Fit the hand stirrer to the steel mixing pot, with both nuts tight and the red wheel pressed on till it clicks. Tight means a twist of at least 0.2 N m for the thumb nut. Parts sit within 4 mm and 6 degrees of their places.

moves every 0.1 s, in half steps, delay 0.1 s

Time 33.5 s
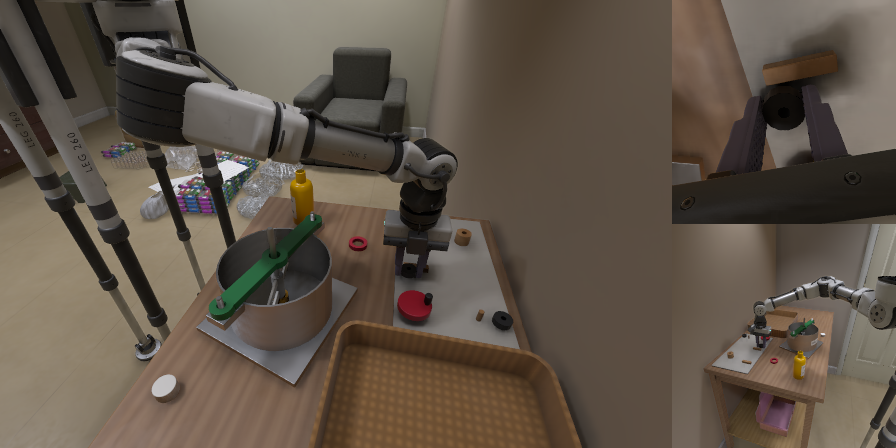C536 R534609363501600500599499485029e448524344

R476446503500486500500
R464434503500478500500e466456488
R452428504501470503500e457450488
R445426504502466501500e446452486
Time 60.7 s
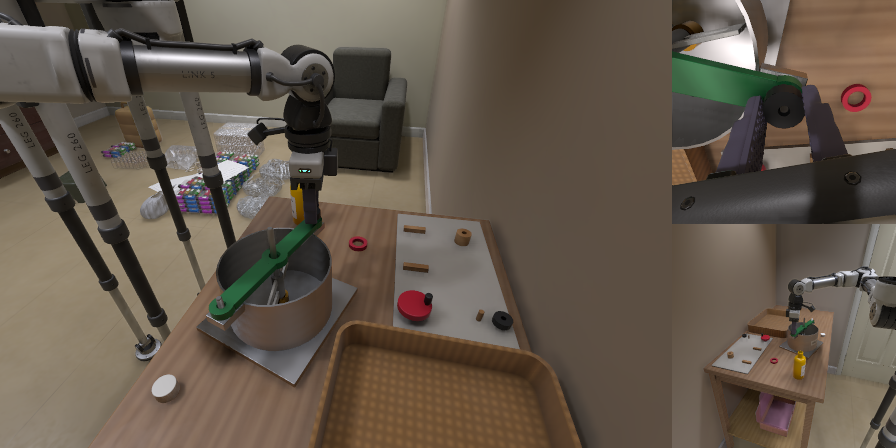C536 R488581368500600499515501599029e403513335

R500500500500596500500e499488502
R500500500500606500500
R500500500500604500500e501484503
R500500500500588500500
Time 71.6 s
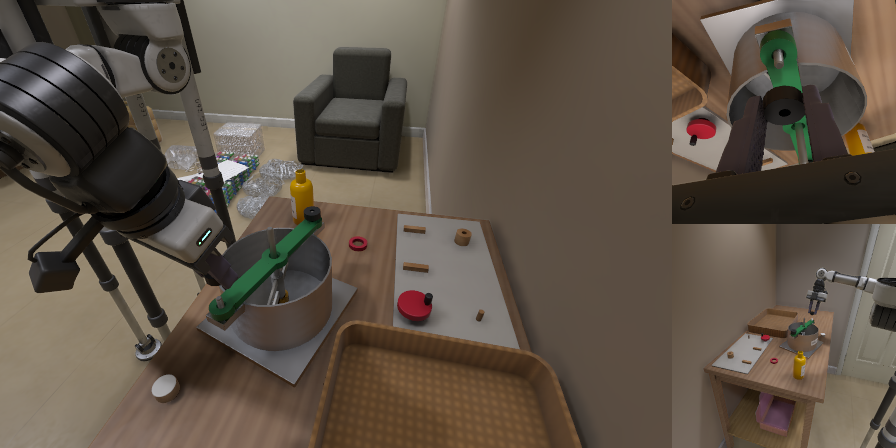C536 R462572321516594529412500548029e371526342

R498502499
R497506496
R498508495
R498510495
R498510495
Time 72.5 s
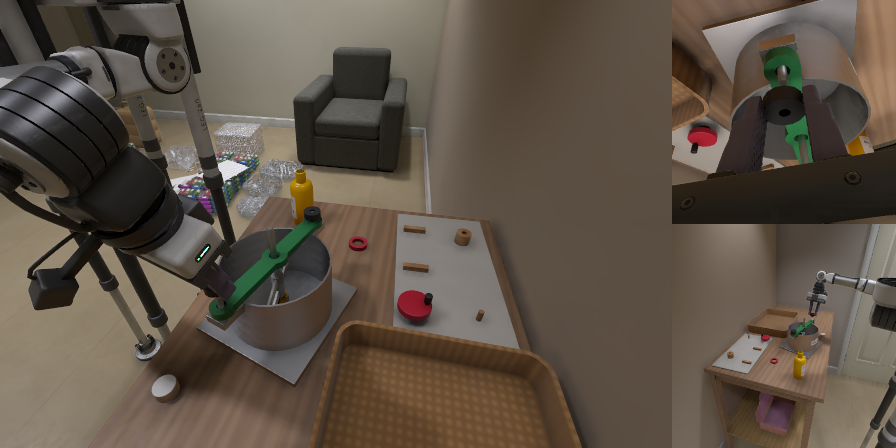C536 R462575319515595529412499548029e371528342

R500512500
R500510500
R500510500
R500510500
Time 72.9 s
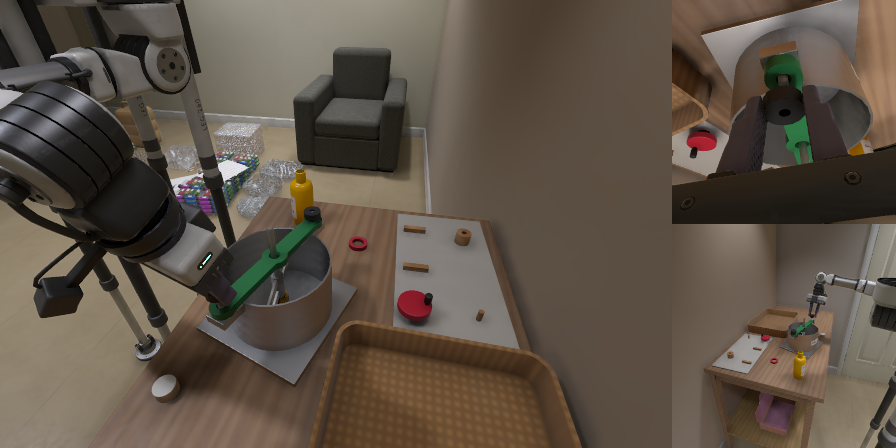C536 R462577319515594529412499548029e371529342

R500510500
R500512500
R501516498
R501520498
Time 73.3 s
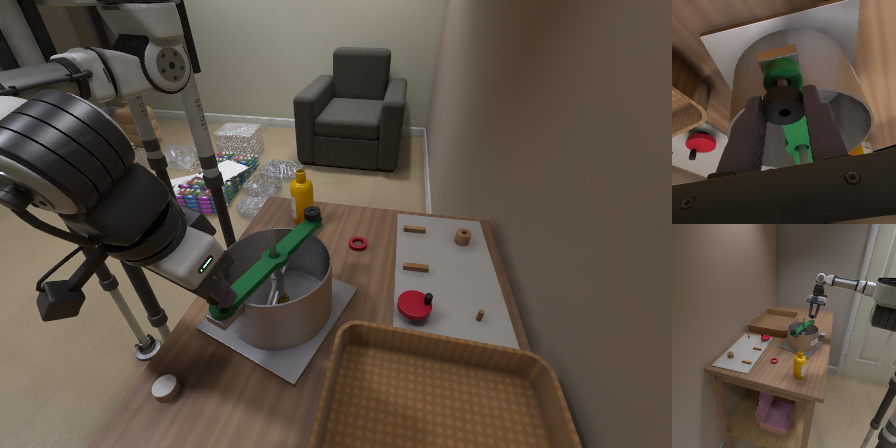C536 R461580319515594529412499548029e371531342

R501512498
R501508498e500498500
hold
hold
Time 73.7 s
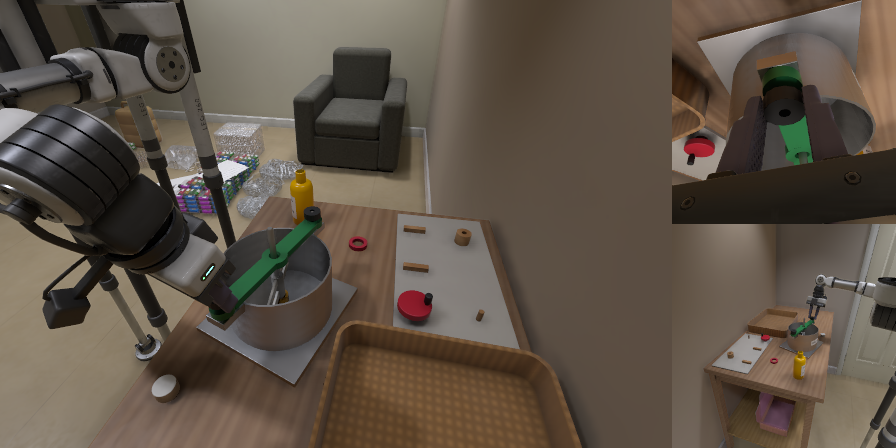C536 R461580319515594529412499548029e371530342

hold
R502504496
R502502496498500499510
R502500496498500499509
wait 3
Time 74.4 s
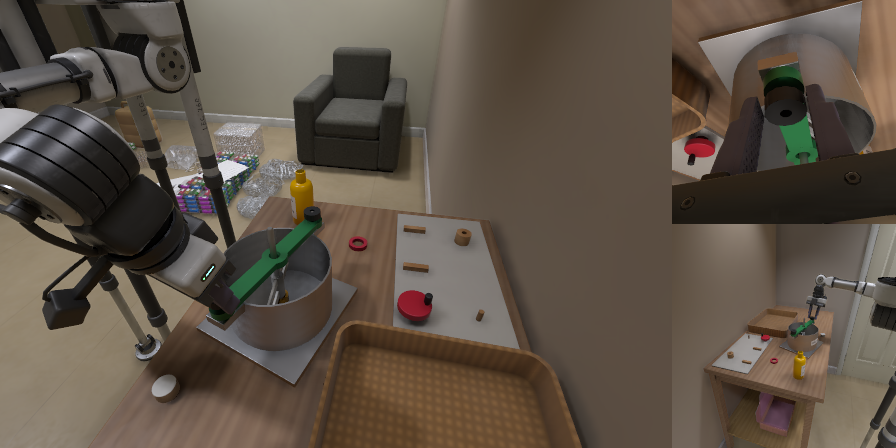C536 R462581318515595529412499548038e371530342

R500500500491500504500
R500502500480502512500
R498504499472500517500
R498504499470500518500e508458498
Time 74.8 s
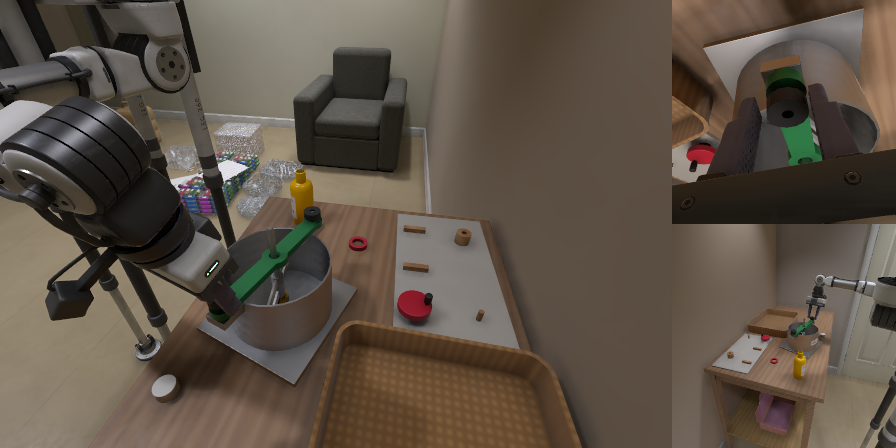C536 R461581318510598520413499548038e371526341

R498502499473500515500
R498500499478500511500
R501500498487500507500
R500500500494500503500
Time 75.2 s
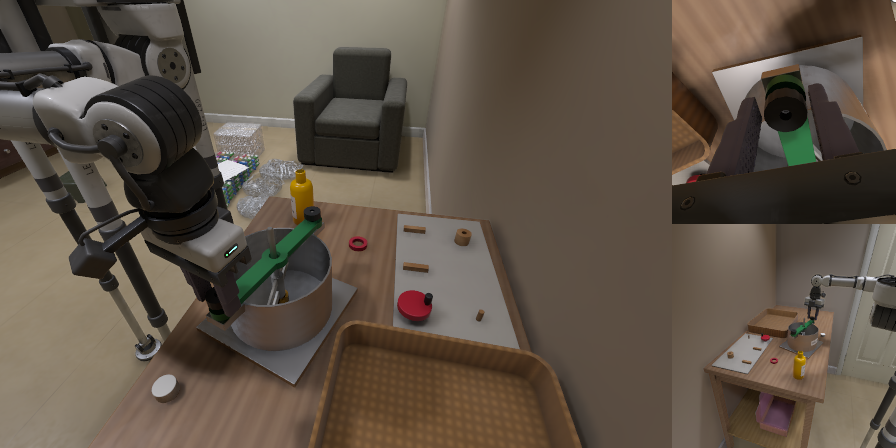C536 R461581318500600501412500548038e373520341

hold
hold
hold
R500502500500500500462
hold
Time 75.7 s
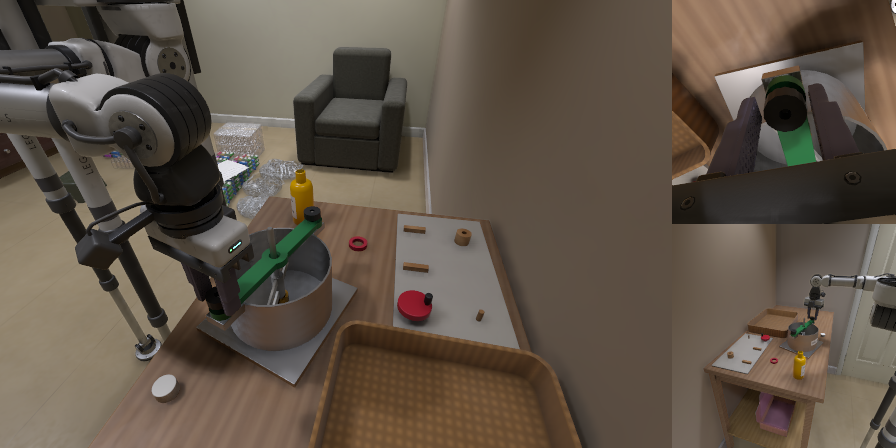C536 R461581318499600500412500548038e373520341

R500500500
hold
hold
hold
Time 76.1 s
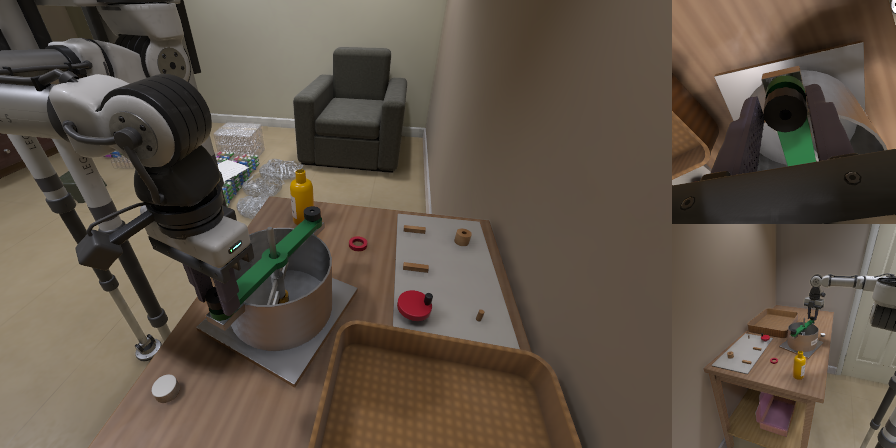C536 R461581318499600500412500548029e373520341

hold
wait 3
R503502499500516500500
R503504499500532500500
R503504499500544500500e503494499
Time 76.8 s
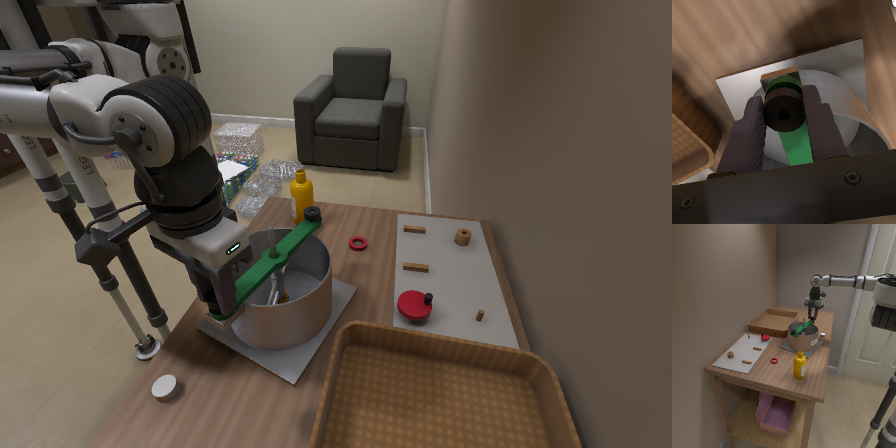C536 R461581318499600500419500558029e373520341

R503504499499554502500
R504504497499574502500
R504504497500594500500e502490501
R504504497498606499500
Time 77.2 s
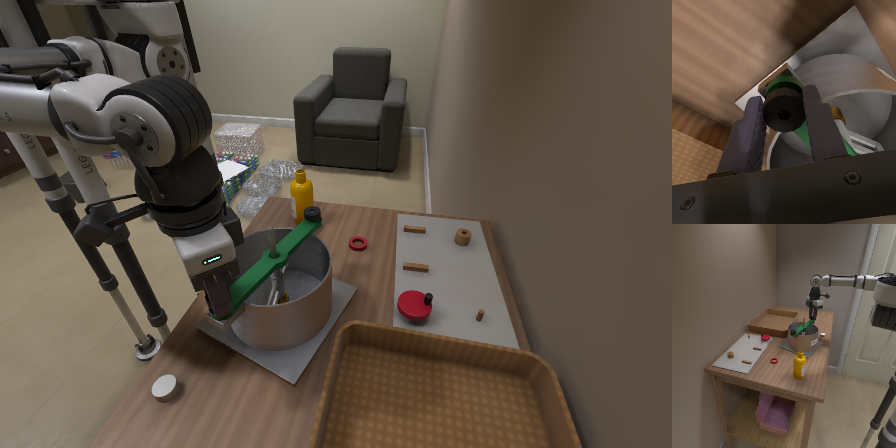C536 R461581318499600500459500591029e373518341

R504504497497608501500
R504504497498608499500e502488501
R505504496498608499500
R505504496498608499500
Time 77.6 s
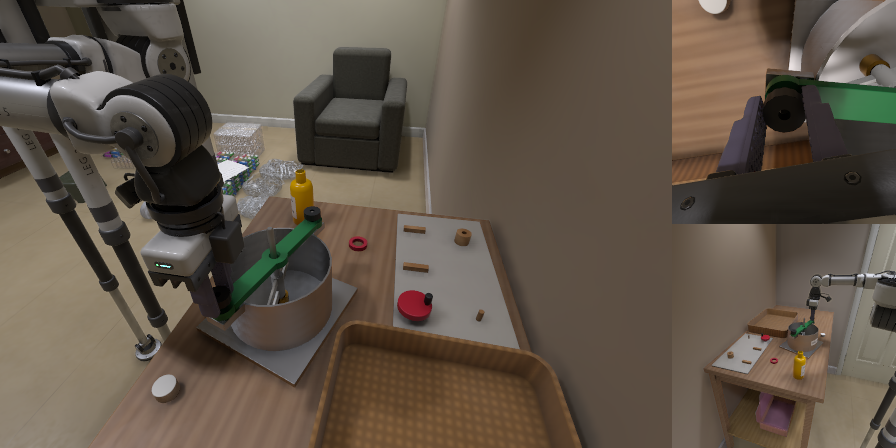C536 R461581319499600500537500593029e374516341

R505504496497608501500e503492499
R503504495497606501500e504484500
R503504495497606501500
R504504493497608501500e504484502
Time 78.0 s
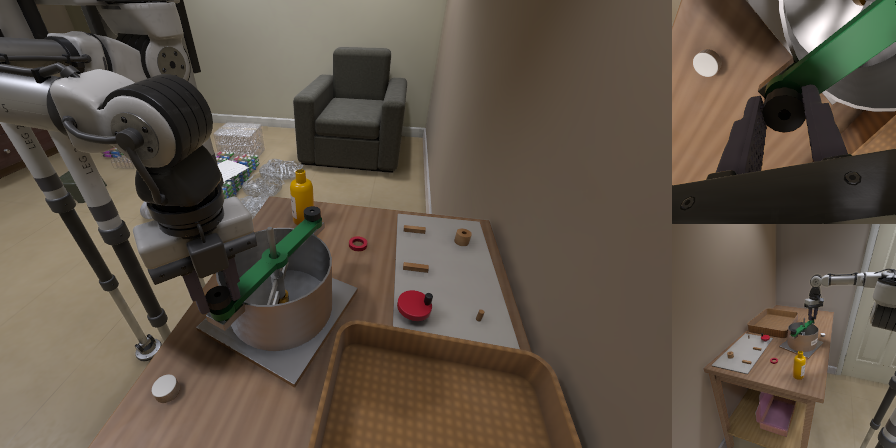C536 R461581319499600500592501539029e374514342

R503504495497608501500e504482502
R501502494497608501500
R501502494496608503500e504482502
R501502494496608503500
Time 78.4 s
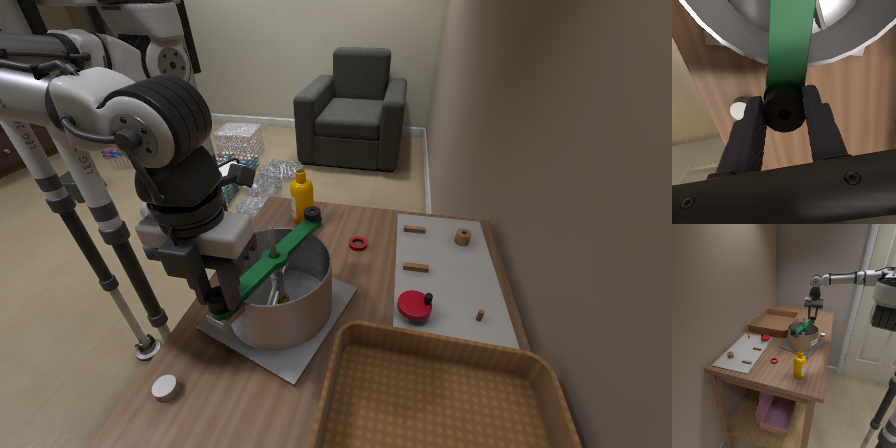C536 R461581319500600500592500461029e374511342

R501502494496608503500e506482501
R501502494499608502500
R500502496499604502510e508480502
R500502496499586502509
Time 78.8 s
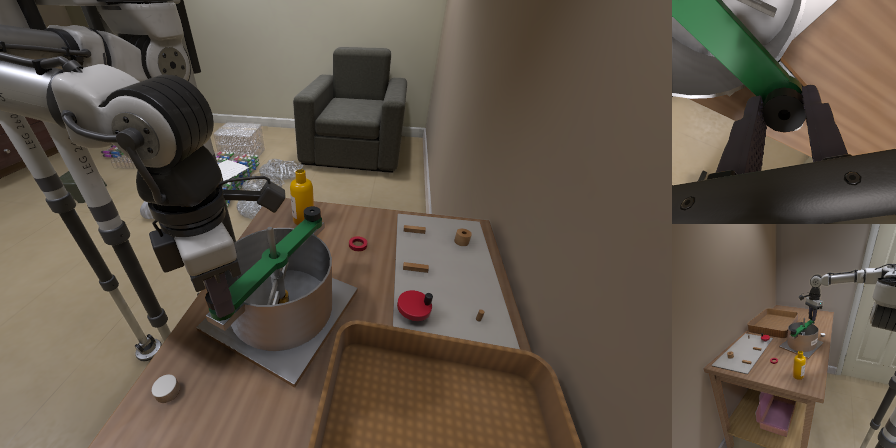C536 R461581319500600500538500407029e375507343

R500502496499558502500
R499502497499510502500
R497500501500464500500e500500500
R499500502500426500500
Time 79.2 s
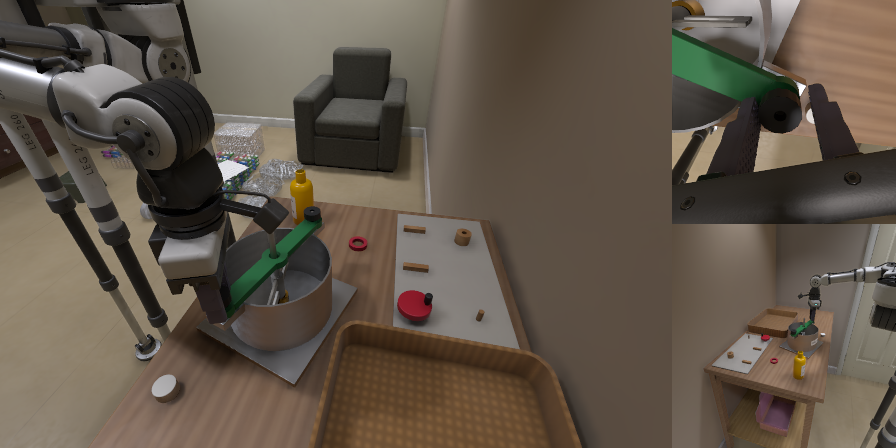C536 R461582318499600499527500404038e375506343

R500500500500402500500
R500502500500392500500e497520496
R500500500502390501500
R500500500502390501500e499514497
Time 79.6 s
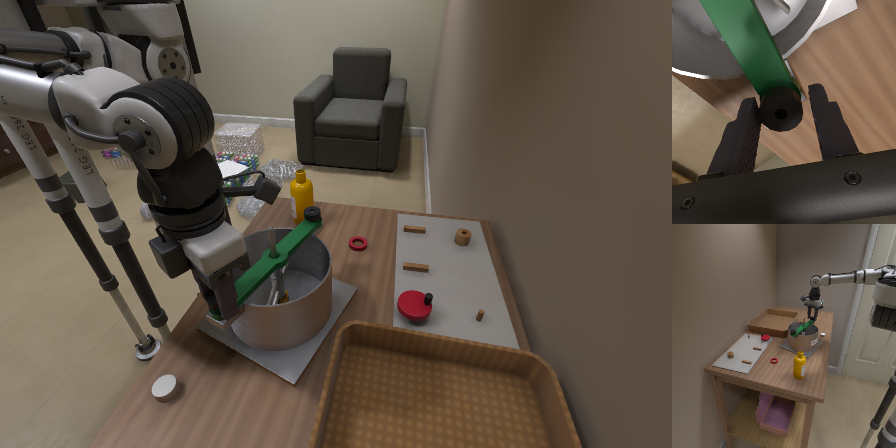C536 R461582318499600499586501450038e375511342

R500500500500390500500
R500500500500388500500e496510500
R500500500503388499500
R498500499502390501500e498510499
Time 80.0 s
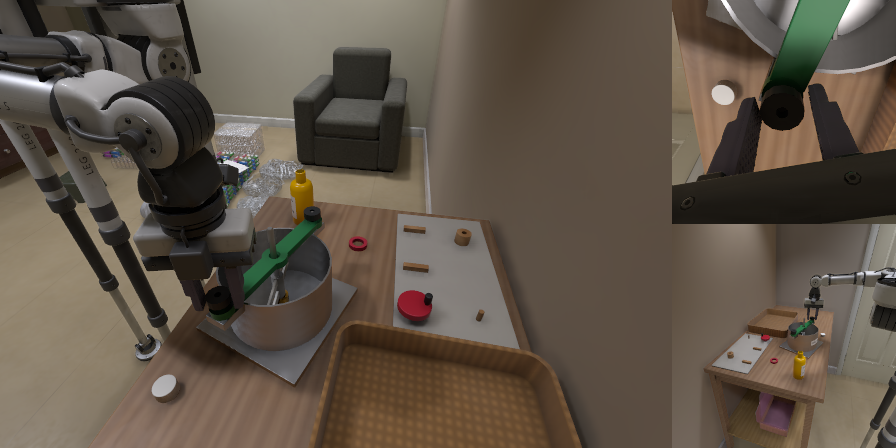C536 R461582318499600499595501530038e374514342

R498500499500390500500
R500500500500390500500e498510499
R502500501500390500500
R500500500500390500500e501510498
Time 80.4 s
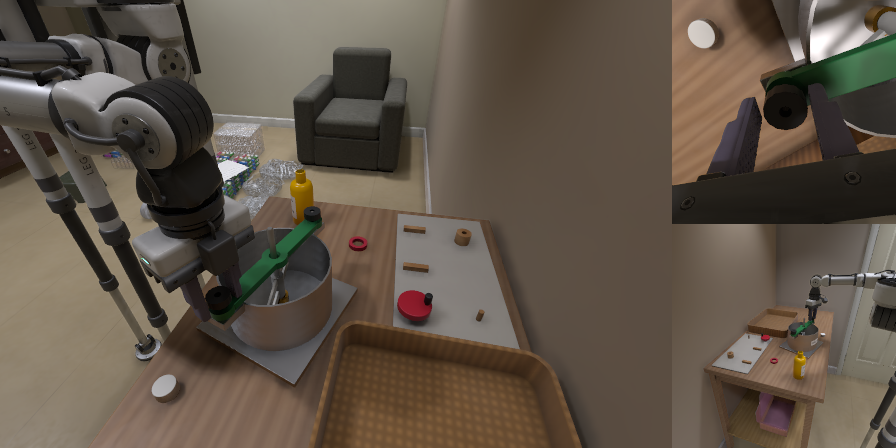C536 R461582318499600499543501590038e374516341

R500500500502390501500
R498500499502390501500e501510498
R500502500500390500500
R500500500500390500500e497504501
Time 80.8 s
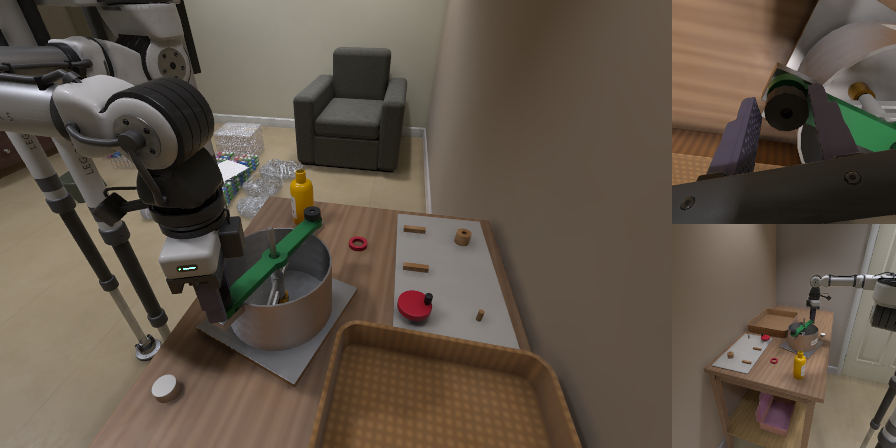C536 R461582318499600499463500593038e373519341

R500500500502390501500
R500500500502390501500e501510498
R500500500501388498500e497504501
R500500500501388498500
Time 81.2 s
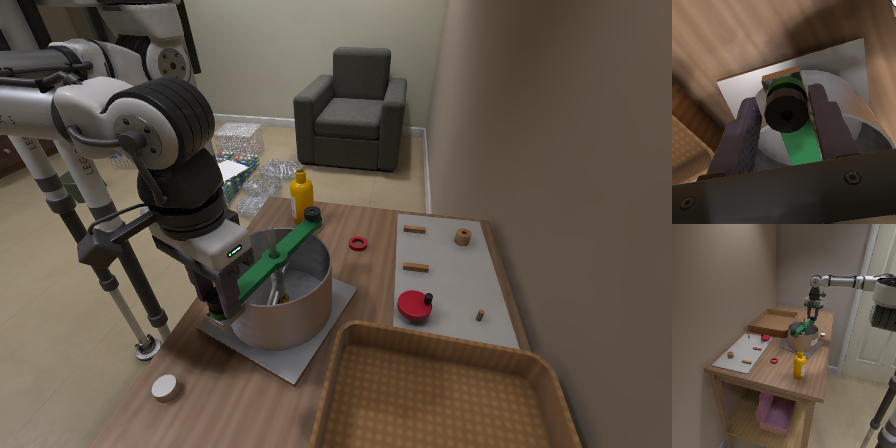C536 R461582318499600499406499535038e373520341

R500500500500390500500e500506500
R501500498500390500500
R500500500500390500500e501508498
R500500500500390500500
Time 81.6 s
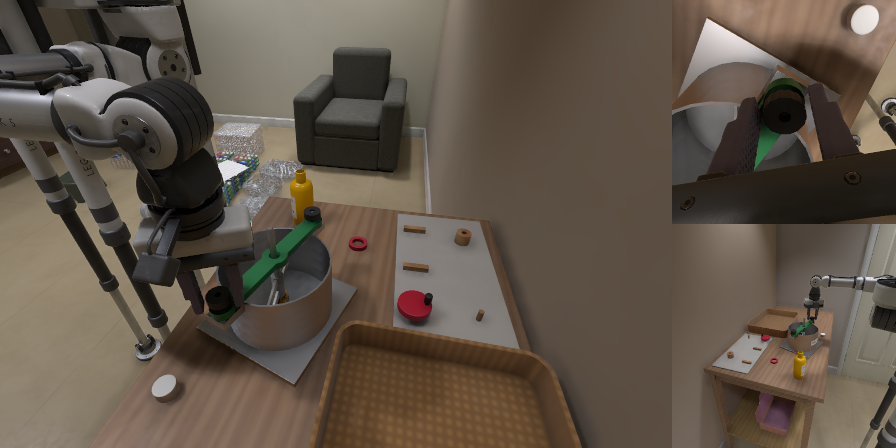C536 R461582318499600499411499455038e373522341

R500500500500394500462e500502500
R500502500502412501500
R500498500502436501500
R500498500501466498500
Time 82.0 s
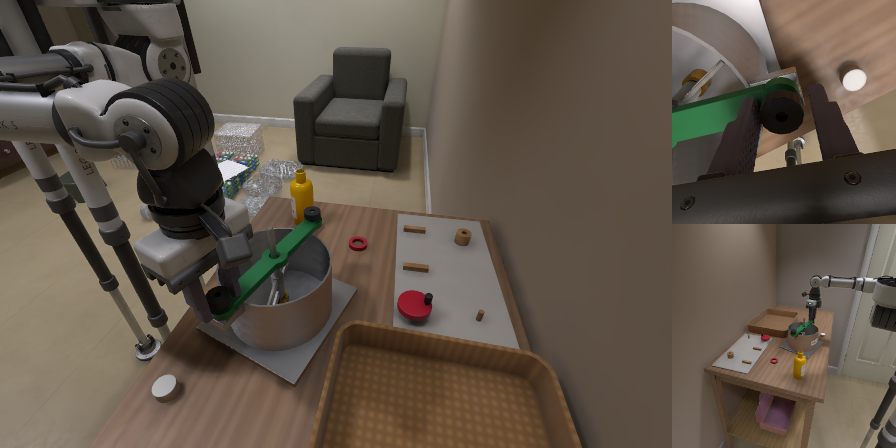C536 R461582318499600499457499410038e373523341

hold
hold
hold
hold
R499502497499524502500e500492500
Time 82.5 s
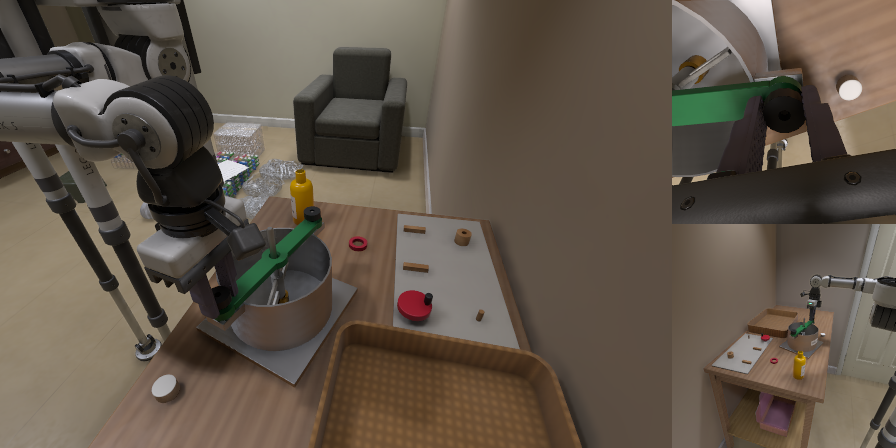C536 R462582318499600500462500408028e373524341

R497502496499550502500
R497502496499578502500e500494500
R497502496499602502500
R499502497497612501500e499488502
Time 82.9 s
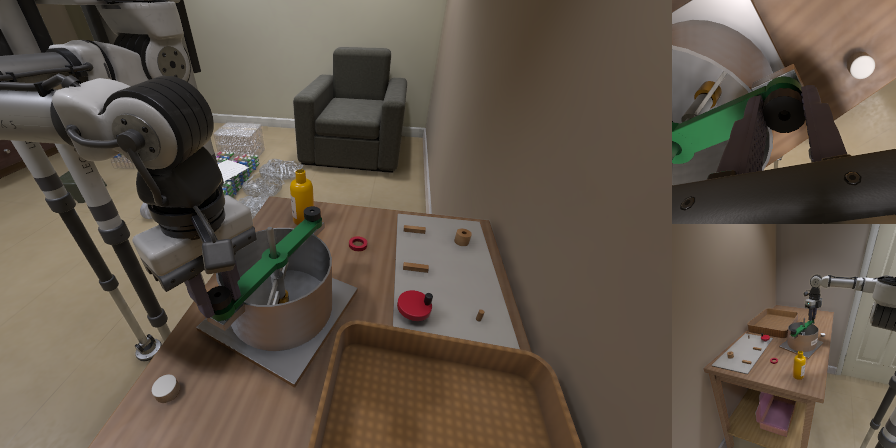C536 R461582318499600500420500440028e373523341

R498500499497612501500
R498500499499612502500
R499500497499614502500e503490499
R501500498499612502500
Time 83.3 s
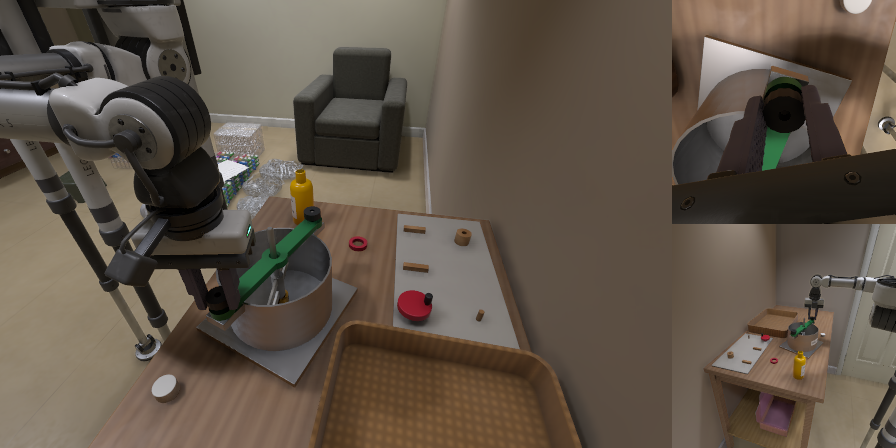C536 R461582318500600500402500519028e373521341

R501500498499612502500e505488498
R501500498499612502500
R503500499499610502500e507482499
R504500497499610502500
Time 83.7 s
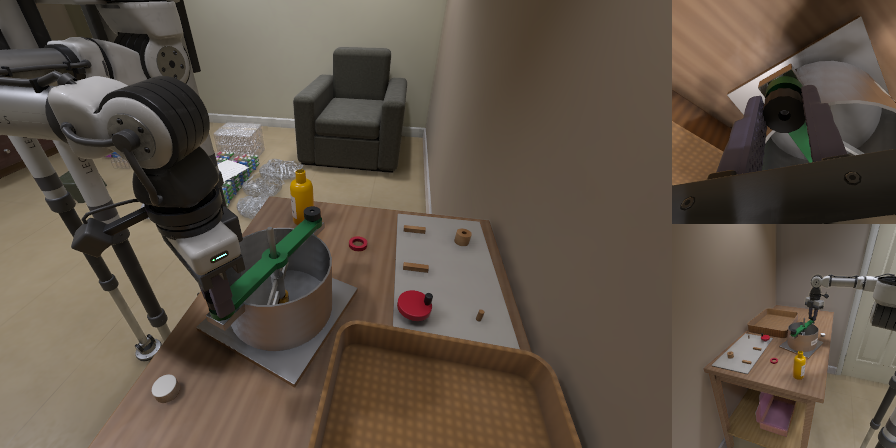C536 R461582318500600499447501585028e373519341

R504500497499612502500
R504500497499612502500e508490498
R505500496500612500500e507482499
R505500496500612500500
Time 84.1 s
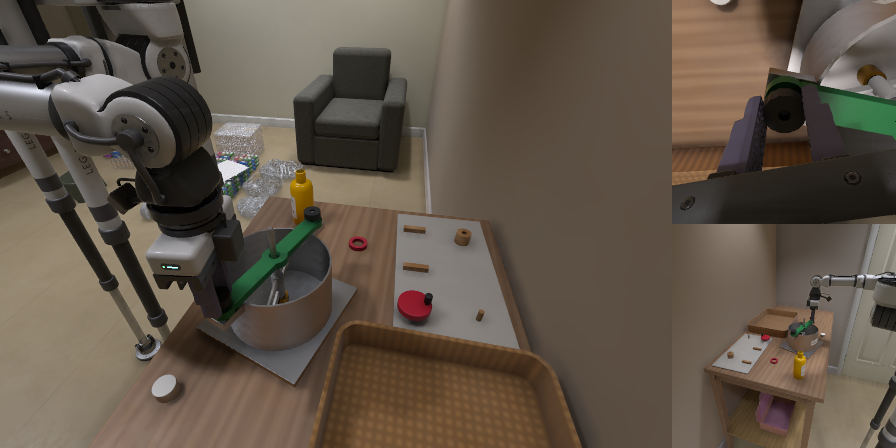C536 R461582319499600500527501596028e373517341

R505500496498612499500e504488500
R505500496498612499500
R503500495497612501500e504486500
R504500493497612501500
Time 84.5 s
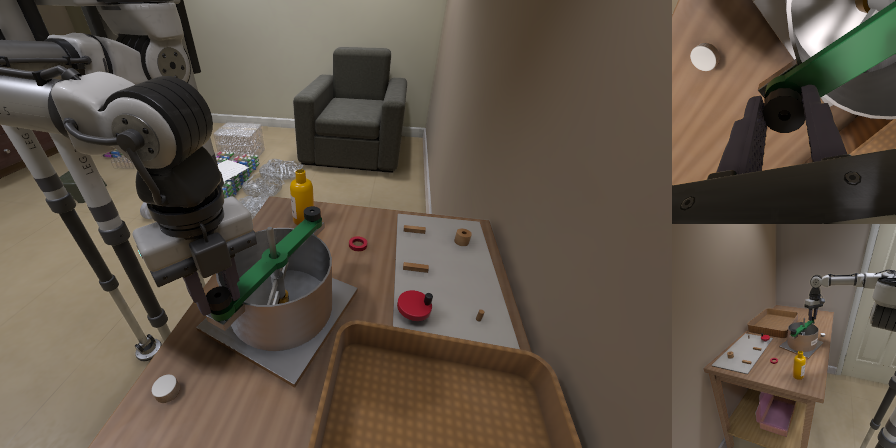C536 R461582319499600500589501545028e374515342

R504500493497612501500e506480501
R502500492497612501500e506480501
R501500494497610501500e506482501
R501500494496612503500
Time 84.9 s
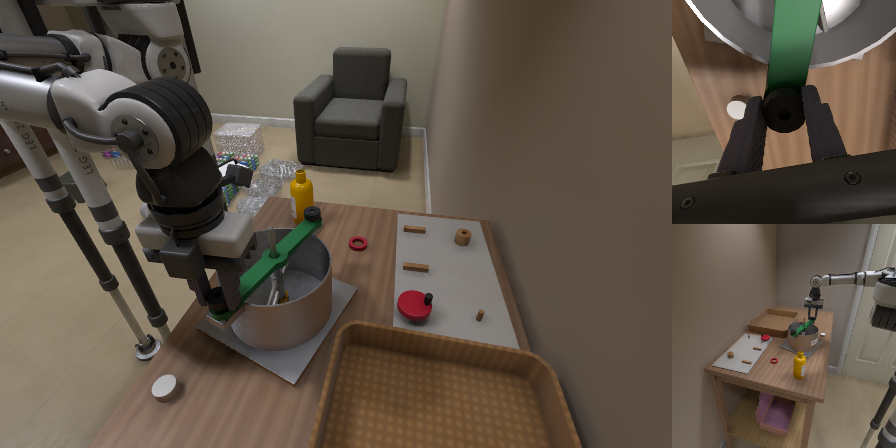C536 R461582319500600500594500465028e374512342

R501500494498612504500e508476502
R501500494499612502500
R498500495499608502510
R498500495499588502500e508480502
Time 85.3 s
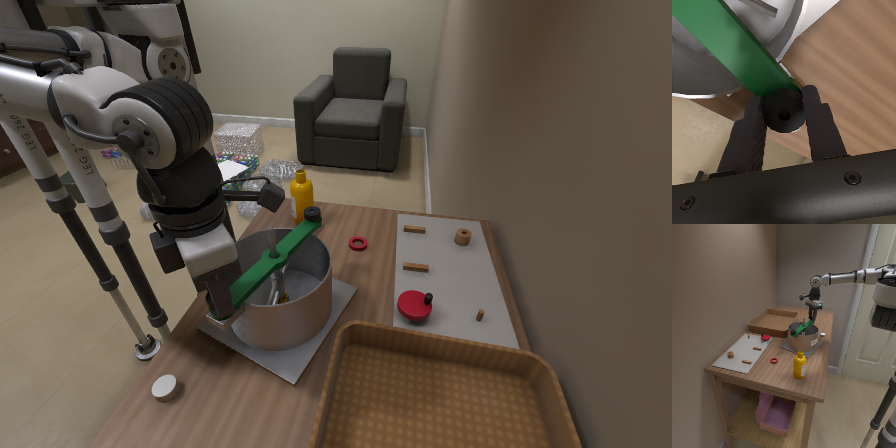C536 R461582319500600500539500408028e374508343

R498500495499560502500
R498500495499512502500
R497500496499466502500
R500500500501426503500
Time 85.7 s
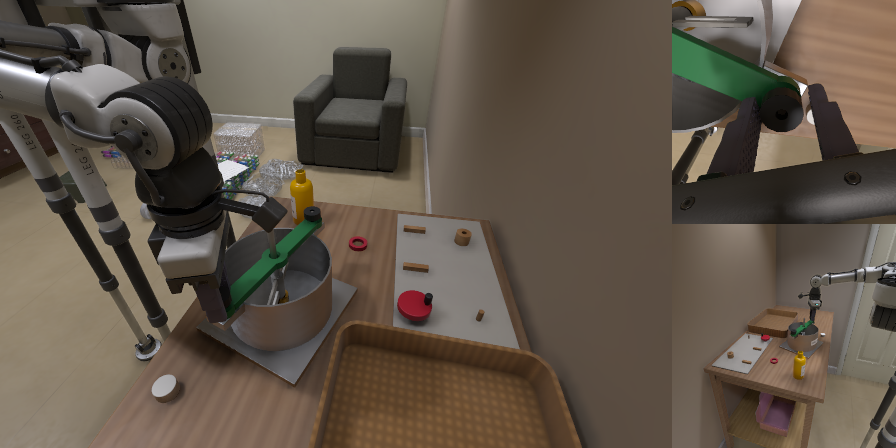C536 R461582318500600499527499404038e375507343

R500500500501402503500e502510496
R500500500500392500500
R500500500501390498500e496516498
R500500500502390501500
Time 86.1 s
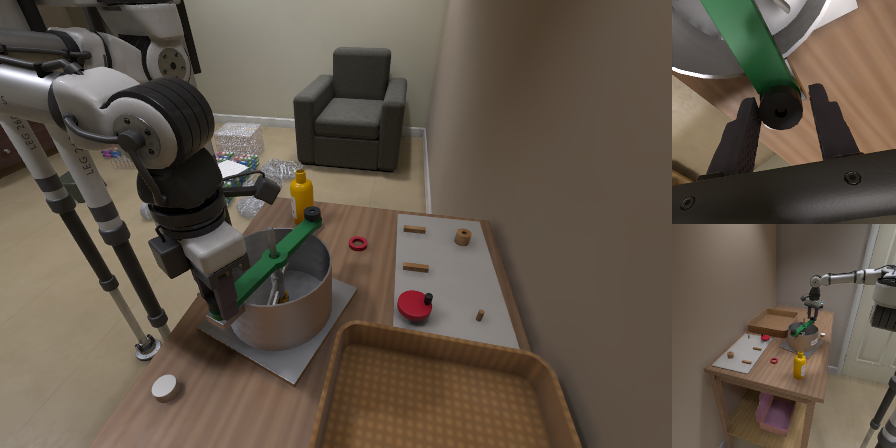C536 R461582318499600499586500450038e374511342

R500500500500390500500e499514497
R500500500500388500500
R500500500500388500500e498510499
R500500500502390501500
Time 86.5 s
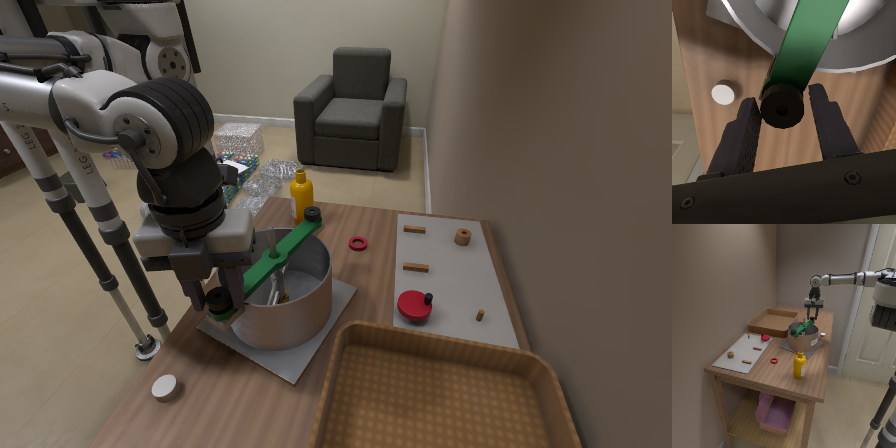C536 R461582318499600499595501530038e374514342

R500500500502390501500e498510499
R500500500500390500500
R500500500500390500500e498512499
R500500500502390501500
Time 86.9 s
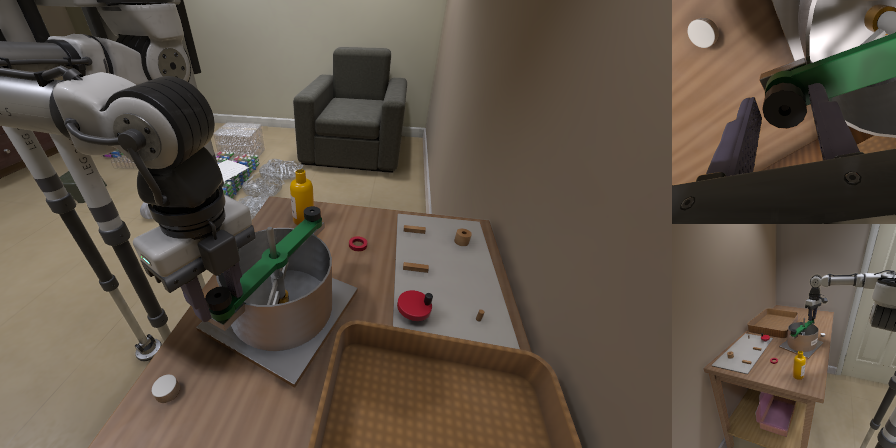C536 R461582318499600499543501590038e374517341

R500500500502390501500e498510499
R500500500501390498500
R500500500501390498500e497504501
R500500500500390500500
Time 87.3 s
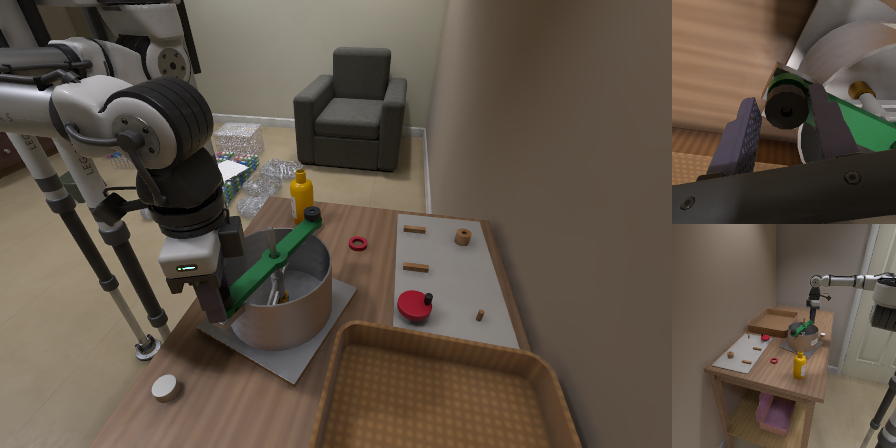C536 R461582318500600500463500593038e373519341

R500500500500388500500e500504500
R500500500500388500500
R498500499500390500500e501510498
R500500500500390500500
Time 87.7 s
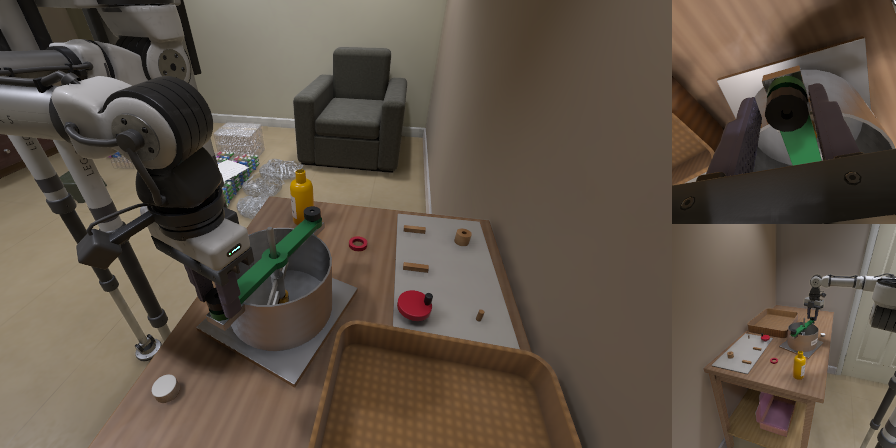C536 R461582318499600499406500535038e373521341

R500500500500390500500e500502500
R500502500502390501500
R500500500502390501500e503504499
R500500500500390500500
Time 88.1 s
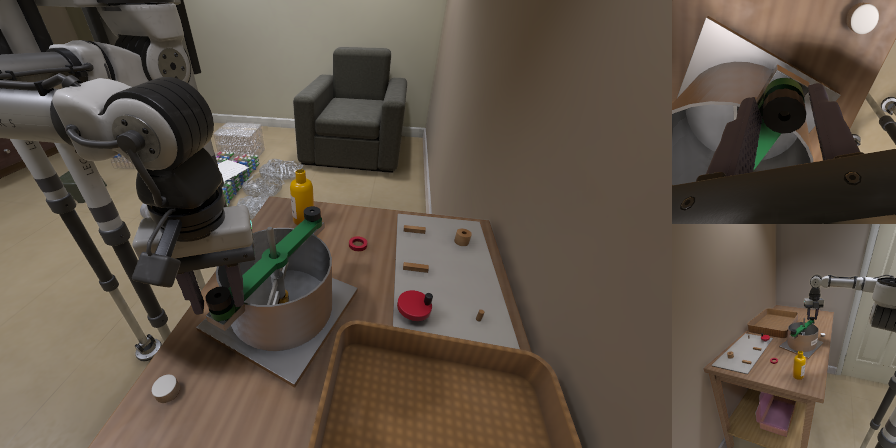C536 R461582318499600500411499455038e373522341

R500500500500394500462e500504500
R500500500501412498500
R500500500501436498500
R500500500500466500500
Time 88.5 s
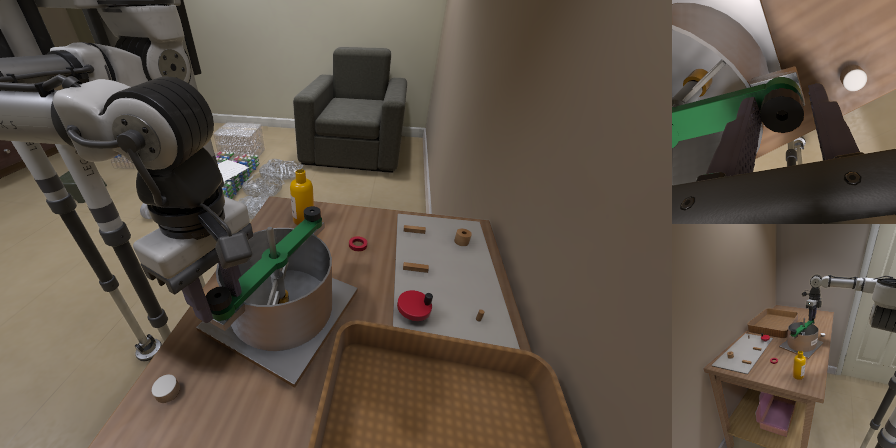C536 R461582318499600499457499410037e373524341

hold
hold
hold
hold
R499500497499524502500e500490500
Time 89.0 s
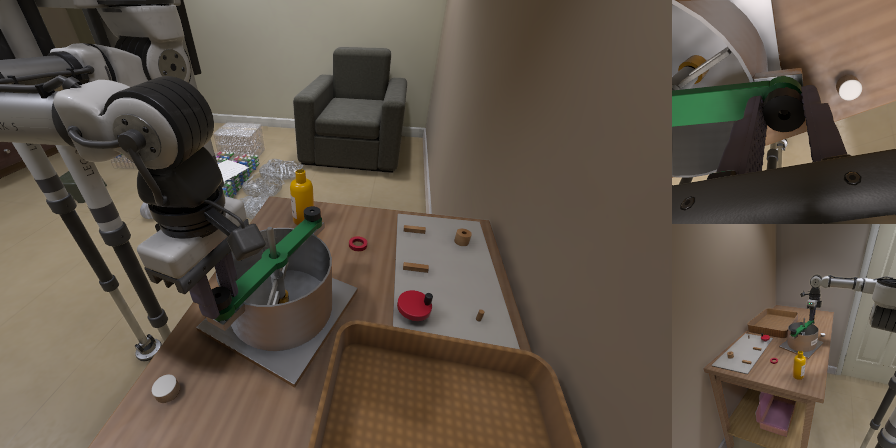C536 R461582318499600500462499408028e373524341

R499500497499550502500
R499500497499578502500
R499500497499600502500e500494500
R499500497499610502500
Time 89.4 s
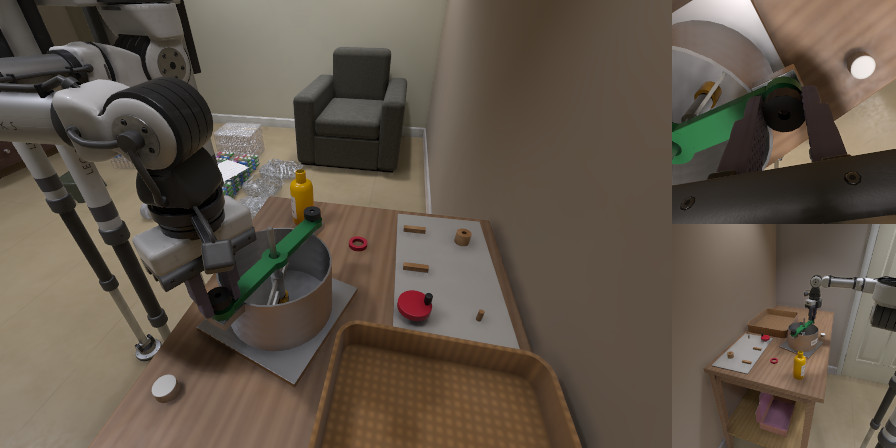C536 R461582318500600500420500440028e373523341

R499500497499614502500e502484501
R499500497499614502500
R501500498499612502500
R501500498498612504500e505486498
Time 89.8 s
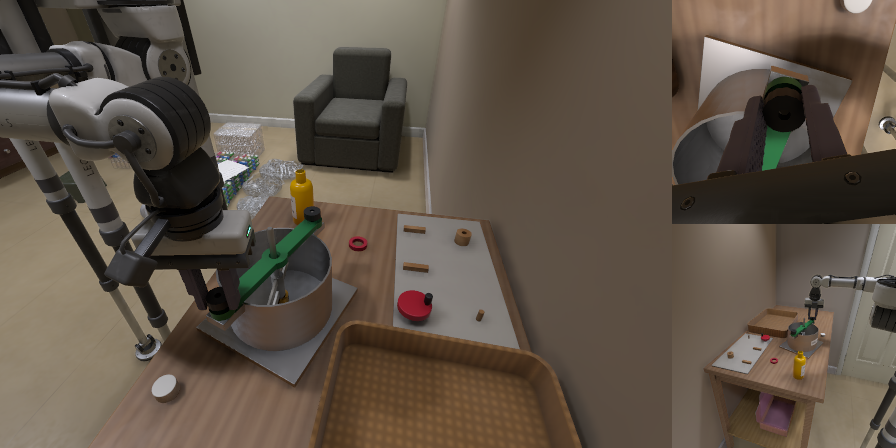C536 R461582318500600500402500518028e373522341

R501500498498612504500
R501500498499612502500
R501500498499612502500e505490498
R504500497499612502500
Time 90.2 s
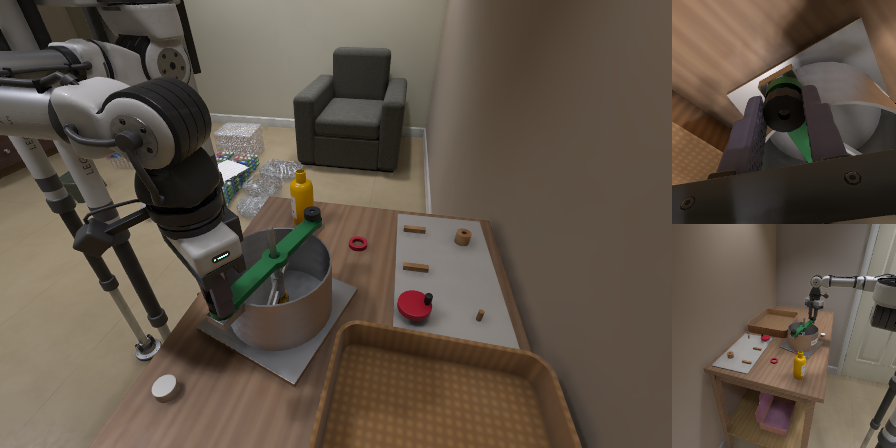C536 R461582318499600499447500585028e373520341

R504500497500612500500e504484500
R504500497500612500500
R504500497500612500500
R505498496498614499500e504486500
